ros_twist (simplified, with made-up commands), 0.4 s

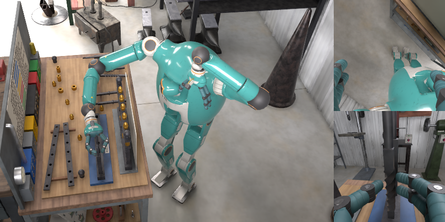R 628 -58 993, 52 83 -20, 85 -53 2, 19, tips 0 -18 144, 12 18 146, -12 18 146. L 276 208 1275, 0 0 -100, 0 -100 0, 126, tips 0 75 145, 12 -74 147, -12 -74 147. Base. Camera 1304 800 2446, -55 -39 -73, -63 78 6

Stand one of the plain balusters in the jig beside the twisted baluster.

right_twist: {linear: {x: -0.002, y: -0.005, z: 0.002}, angular: {x: 0.00, y: 0.00, z: 0.00}}
right_gripper: {position: 0.033}
right_thumb: {thumb_x: 0.000, thumb_y: -0.013, thumb_z: 0.001}
right_index: {index_x: 0.000, index_y: 0.014, index_z: 0.000}
right_middle: {middle_x: 0.000, middle_y: 0.014, middle_z: 0.000}
left_twist: {linear: {x: 0.000, y: 0.000, z: 0.000}, angular: {x: 0.00, y: 0.00, z: 0.00}}
left_gripper: {position: 0.126}
left_thumb: {thumb_x: 0.000, thumb_y: 0.000, thumb_z: 0.000}
left_index: {index_x: 0.000, index_y: 0.000, index_z: 0.000}
left_middle: {middle_x: 0.000, middle_y: 0.000, middle_z: 0.000}
cmd_vel: {linear: {x: 0.000, y: 0.000}, angular: {z: 0.000}}
